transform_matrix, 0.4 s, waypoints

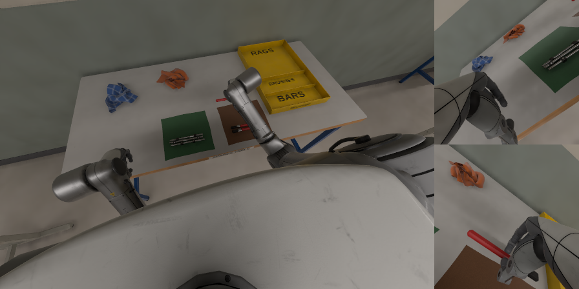R 623 -271 870, 1 0 -100, 100 -9 1, 2, tips 18 39 122, 19 65 123, 7 48 68, -11 46 60. L 395 260 888, 0 0 -100, -100 7 0, 14, tips 16 -29 123, 18 -72 124, 7 -47 80, -11 -43 71. Base. Camera 112 -20 1462, 41 -14 -90, -31 -95 0
right matrix: 0.089 0.996 0.015 0.623 0.996 -0.089 -0.001 -0.271 0.000 0.015 -1.000 0.870; gripper: 0.002; thumb: 0.018 0.039 0.122; index: 0.019 0.065 0.123; middle: 0.007 0.048 0.068; ring: -0.011 0.046 0.060
left matrix: -0.074 -0.997 0.000 0.395 -0.997 0.074 -0.002 0.260 0.002 -0.001 -1.000 0.888; gripper: 0.014; thumb: 0.016 -0.029 0.123; index: 0.018 -0.072 0.124; middle: 0.007 -0.047 0.080; ring: -0.011 -0.043 0.071
base: 0.000 0.000 0.000

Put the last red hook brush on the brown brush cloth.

right matrix: 0.087 0.996 0.004 0.506 0.996 -0.087 -0.002 -0.299 -0.001 0.004 -1.000 0.862; gripper: 0.000; thumb: 0.018 0.044 0.121; index: 0.020 0.060 0.122; middle: 0.007 0.048 0.069; ring: -0.011 0.046 0.061
left matrix: -0.074 -0.997 -0.001 0.395 -0.997 0.074 -0.001 0.260 0.001 0.001 -1.000 0.888; thumb: 0.016 -0.030 0.123; index: 0.017 -0.072 0.123
